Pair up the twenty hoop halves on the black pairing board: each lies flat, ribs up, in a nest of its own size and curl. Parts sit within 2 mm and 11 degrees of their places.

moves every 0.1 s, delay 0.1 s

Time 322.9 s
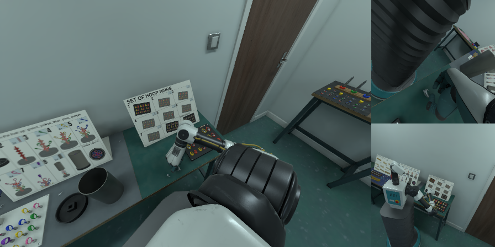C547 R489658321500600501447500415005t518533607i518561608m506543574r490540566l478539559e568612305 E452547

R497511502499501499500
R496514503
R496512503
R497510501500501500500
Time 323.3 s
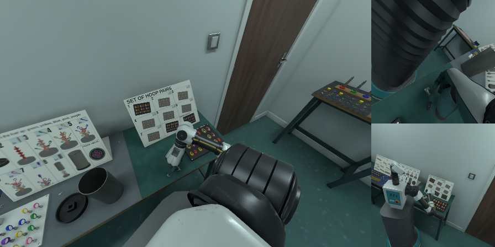C547 R489661322500600500447500415005t518533607i518561608m506543574r490540566l478539559e564616302 E452547

R499508500
R499505500
R499503500
hold
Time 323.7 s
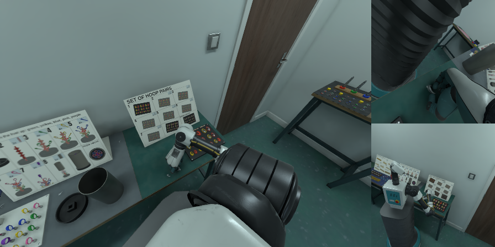C547 R488666323500600499446500416005t518533607i518561608m506543574r490540566l478539559e562618300 E452547

hold
hold
Rt500504500i501495500
hold
Rt500504500
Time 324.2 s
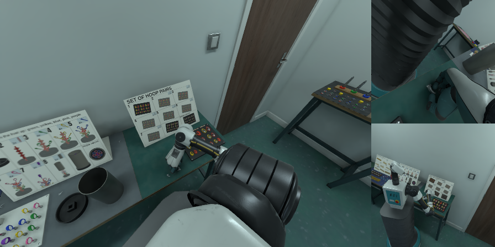C547 R488666323500600500446500416002t518534607i518560608m506543574r490540566l478539559e562619300 E452547

Ri500495500
Ri500495500
Rt500497500
Rt500498500i500499500
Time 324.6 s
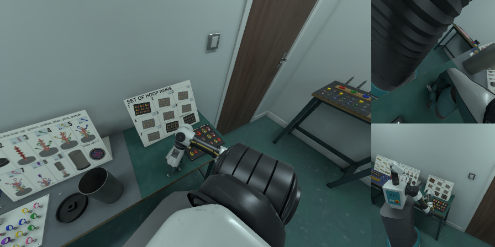C547 R488666323500600499446500416000t518537607i519555608m506543574r490540566l478539559e562619300 E452547

Rt500501498i500498498m500500499r500501499l501500499
Rt500504498i501497498m500500497r500500497l501500497
Rr500500497
Rm500500497r500500497
